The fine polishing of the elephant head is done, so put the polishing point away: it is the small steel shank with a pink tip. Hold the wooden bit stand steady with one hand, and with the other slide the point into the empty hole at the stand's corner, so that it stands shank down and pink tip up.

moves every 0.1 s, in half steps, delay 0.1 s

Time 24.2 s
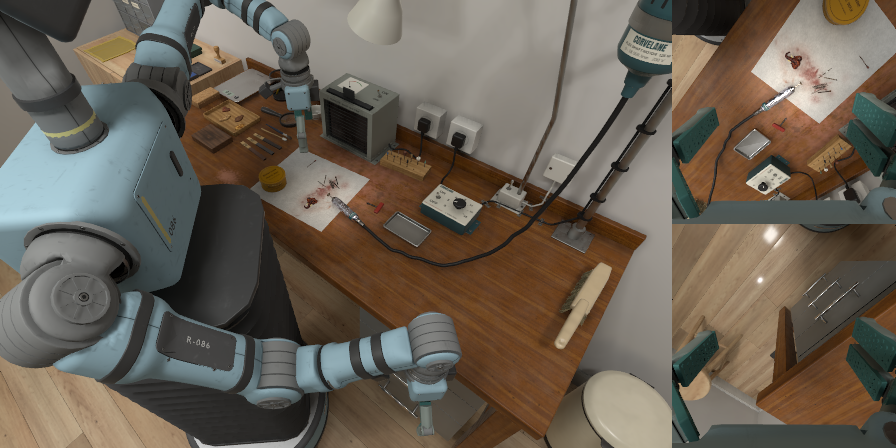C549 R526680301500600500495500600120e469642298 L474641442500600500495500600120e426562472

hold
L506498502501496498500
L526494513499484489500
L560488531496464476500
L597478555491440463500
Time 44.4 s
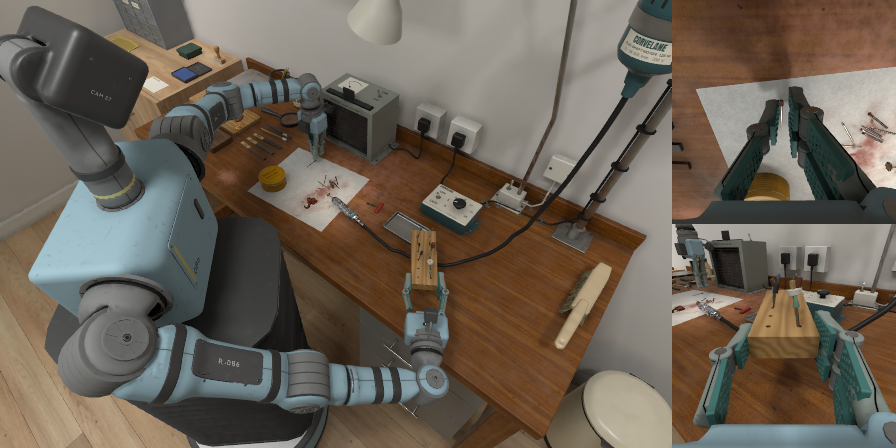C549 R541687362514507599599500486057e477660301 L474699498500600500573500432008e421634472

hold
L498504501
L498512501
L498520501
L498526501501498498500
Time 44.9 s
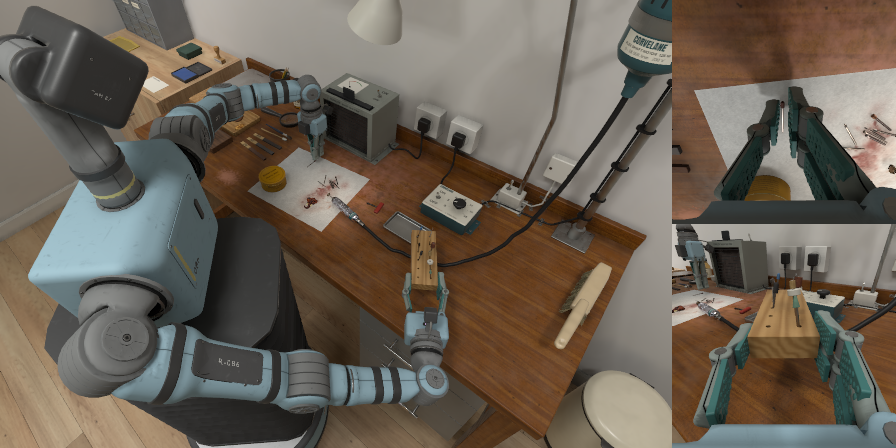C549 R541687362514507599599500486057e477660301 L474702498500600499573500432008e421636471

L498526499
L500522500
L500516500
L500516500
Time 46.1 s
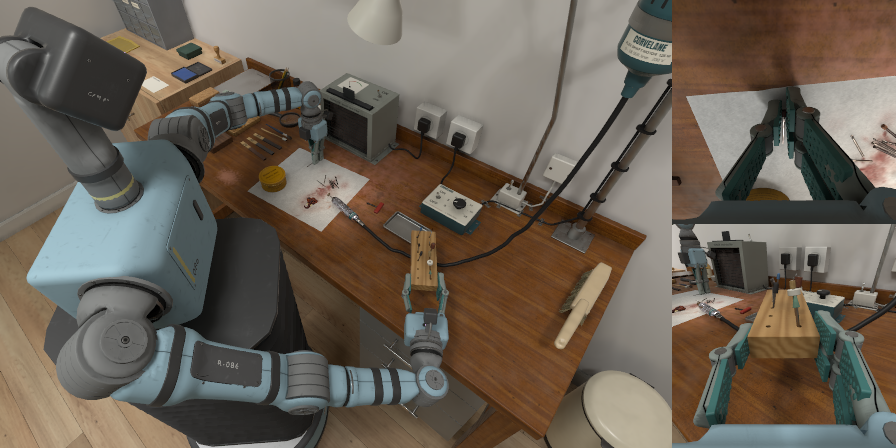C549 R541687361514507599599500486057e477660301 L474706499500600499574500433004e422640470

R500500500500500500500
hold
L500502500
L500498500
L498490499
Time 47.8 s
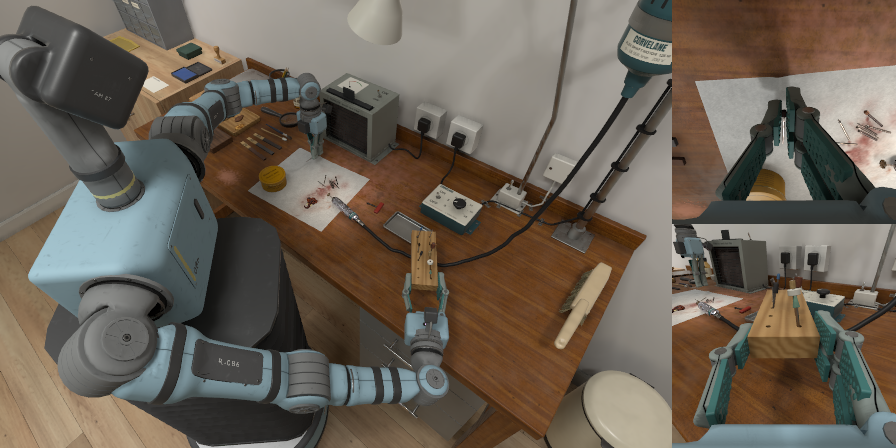C549 R541687362514507599599500486057e477660301 L475698495501600496578496437004e420631473

L541484424473458493500
L548486413468452496500
L549486408465450499500
L550482406465450501500
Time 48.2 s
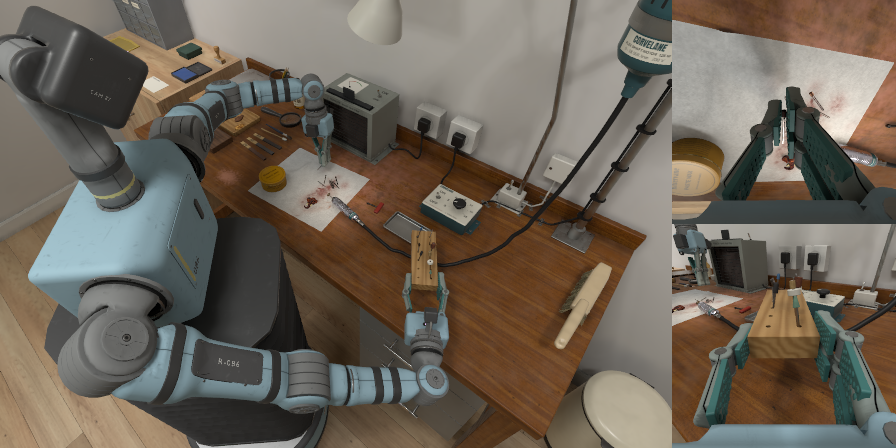C549 R541687362514507599599500486057e477660301 L484695478509597478593484467004e422636471

L547478407462450502500
L543476408461450506500
L543472408460452512500
L541470409461454514500
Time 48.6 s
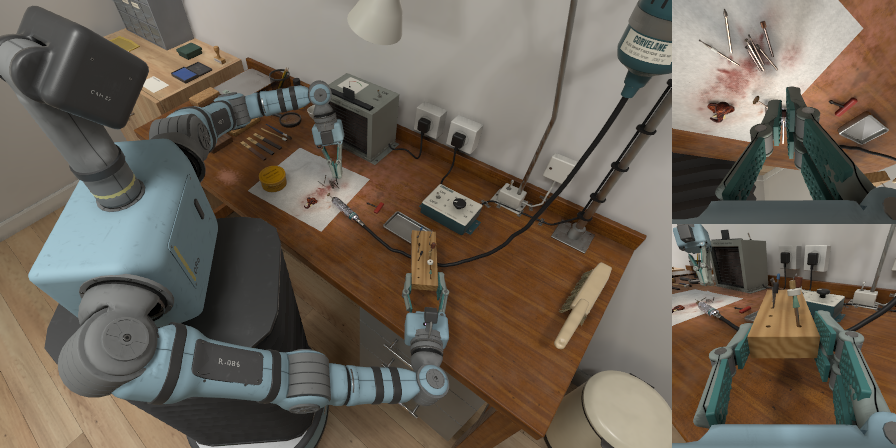C549 R541687362514507599599500486057e477660301 L494690458517589458599485508004e426643468

L538470413460454516500
L535468416461456521500
L532468419460458525500
L531470421460458527500
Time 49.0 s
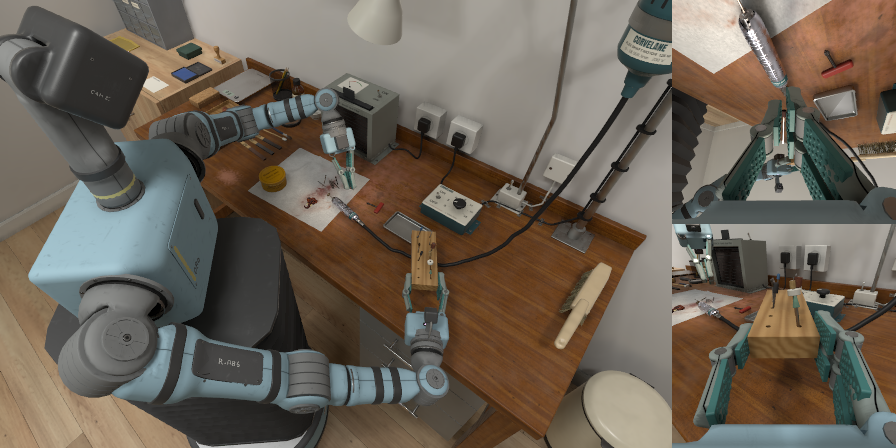C549 R541687362514507599599500486057e477660301 L502683439521578441591507542004e431649463

L531468423461458529500
L528470427463462531500
L525470428460462535500
L522472431461464537500
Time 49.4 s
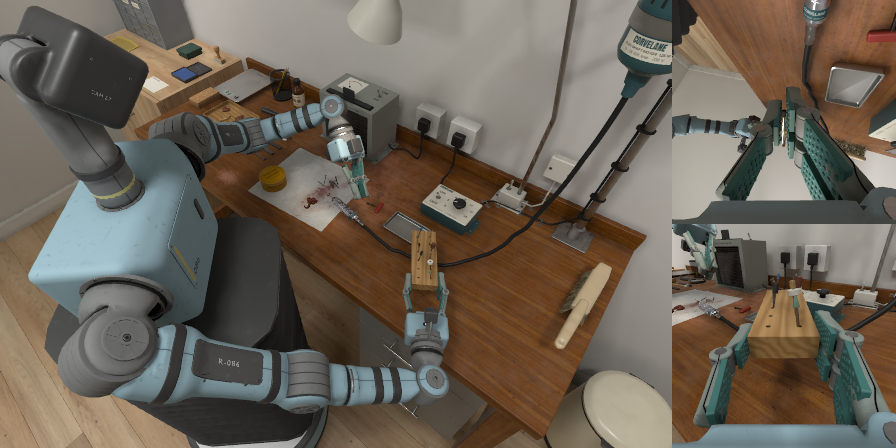C549 R541687362514507599599500486057e477660301 L508677423524565428569540560004e436656458

L522472433461464537500
L521474437463466540500
L520476439462468542500
L521478444464470542500
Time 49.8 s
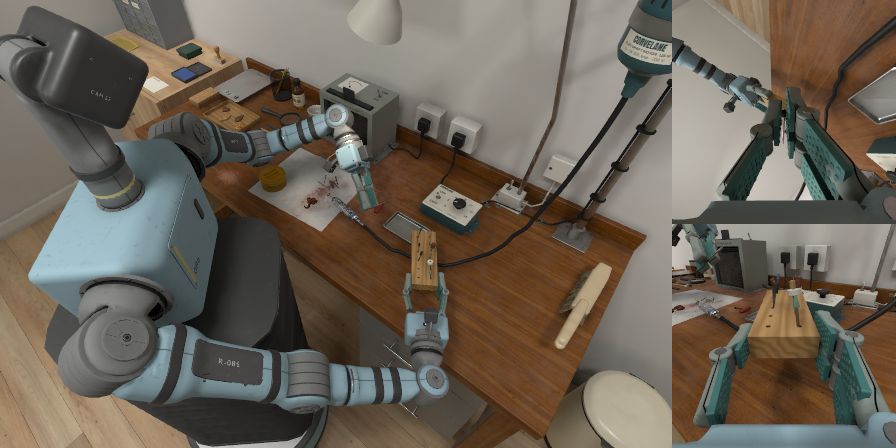C549 R541687362514507599599500486057e477660301 L512672409527552419536573558004e440661451

L520480447464470542500
L518482449464470542500
L517484451463472544500
L518486455463474544500
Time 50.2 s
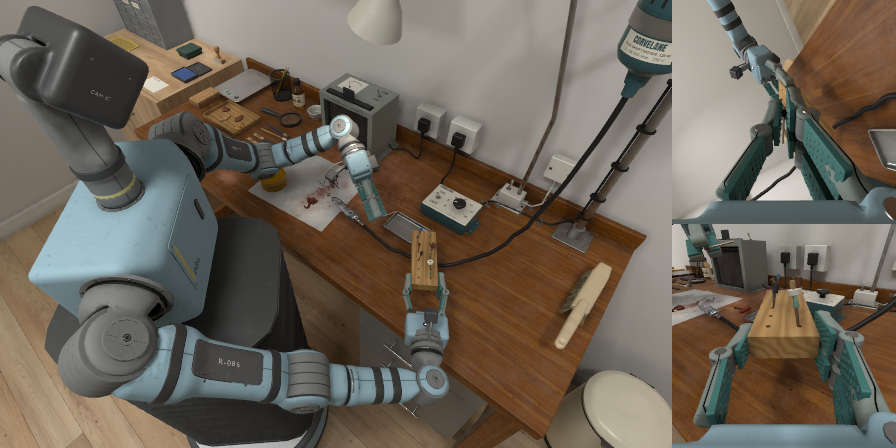C549 R541687362514507599599500486057e477660301 L517668397531539413498591540004e442666444

L518486457463476544500
L517488459463476544500
L519492460463476546500
L518494463465478545500
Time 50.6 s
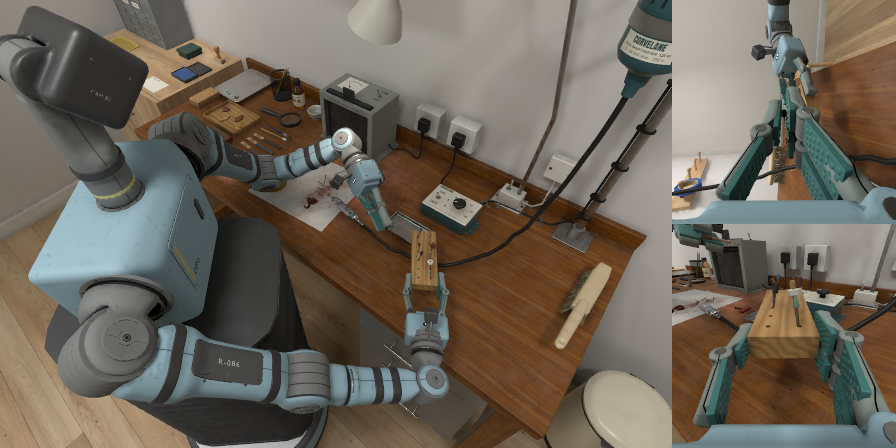C549 R541687362514507599599500486057e477660301 L521665388536527411461591511004e443671436

L518496465463478546500
L516498469463480546500
L518500472463480546500
L518502472463480546500
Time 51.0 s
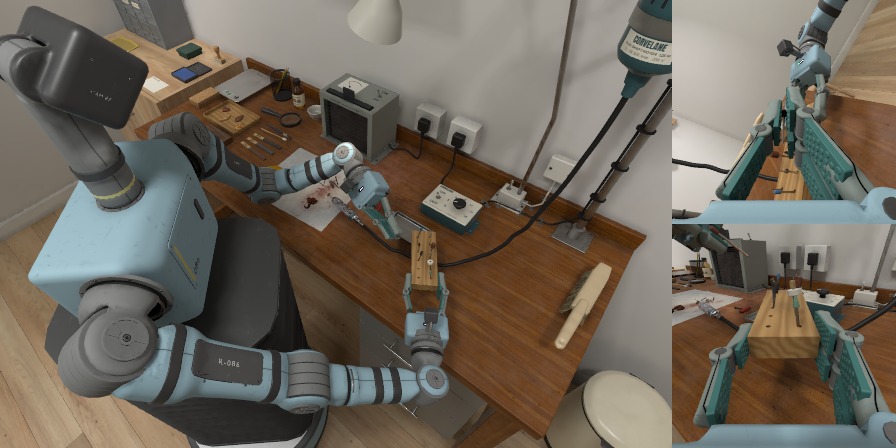C549 R541687362514507599599500486057e477660301 L525664381542516411432570480004e443675429

L517504474463480546500
L517508476463480546500
L516510477461480545500
L516512479462482544500
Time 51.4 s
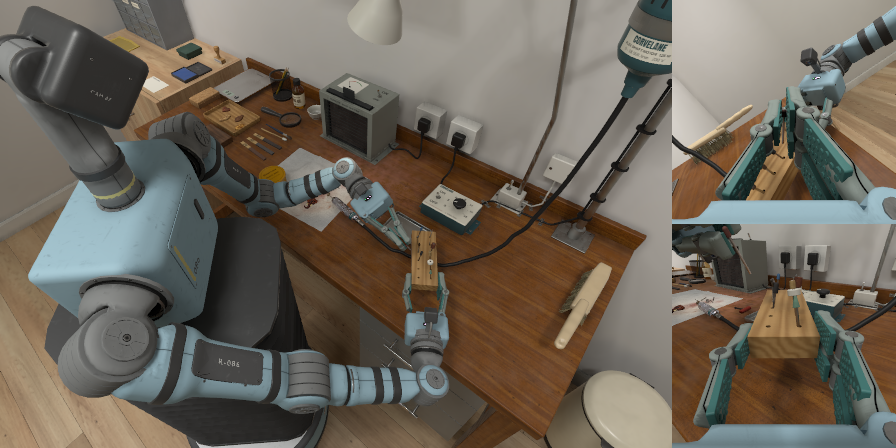C549 R541687362514507599599500486057e477660301 L529666375551507414418534454004e441678421

L516514479467484539500
L516516477474488528500
L516516477483492518500
L516518479491496512500
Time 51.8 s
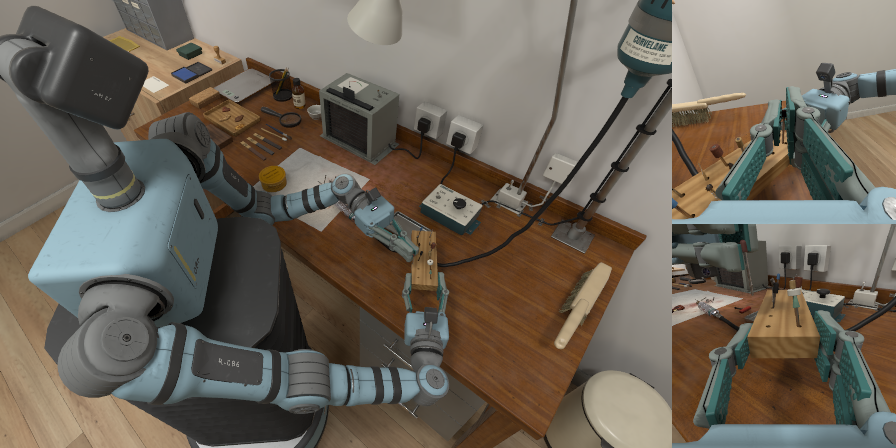C549 R541687362514507599599500486057e477660301 L532669370558502419419500442004e440680413

L513516483497498505500
L509512488
L506506491
hold
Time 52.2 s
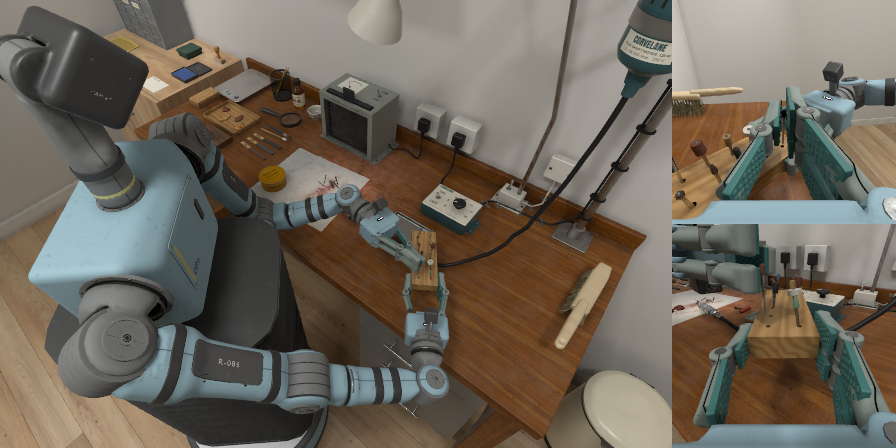C549 R541687362514507599599500486057e477660301 L535672367559501420420496441004e442680409

hold
hold
L497502503
L497504505
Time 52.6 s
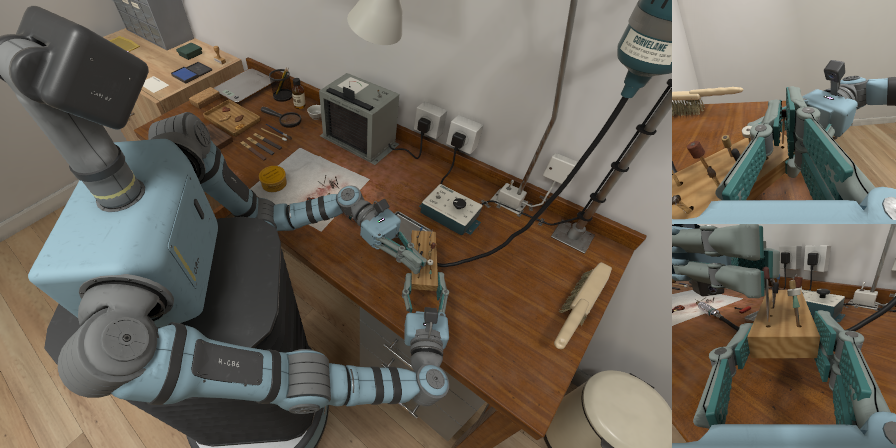C549 R541687362514507599599500486057e477660301 L535672367560502420420496440004e441680410

L498504501
L501504498
hold
L501502498
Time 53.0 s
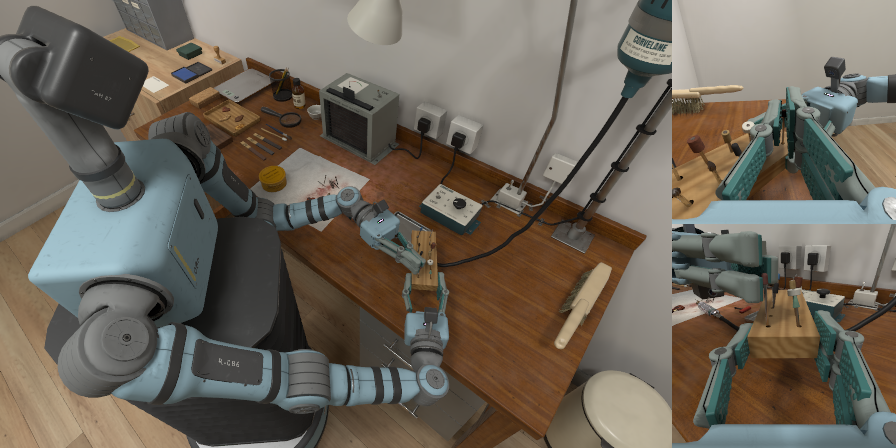C549 R541687362514507599599500486057e477660301 L535673367560502420420496440004e441680410

L501504498
L501504498
L500506500
L498508501
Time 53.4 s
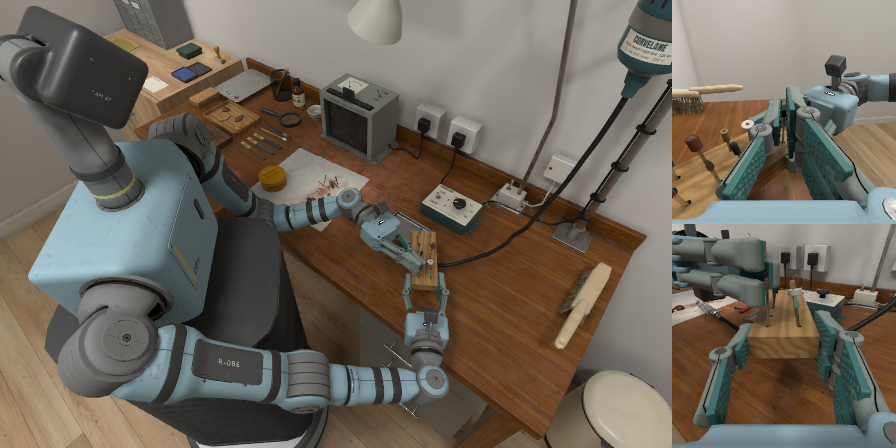C549 R541687362514507599599500486057e477660301 L535674366560502420420496440004e441680409

L498510501
L500510500
L500508500
L500506500
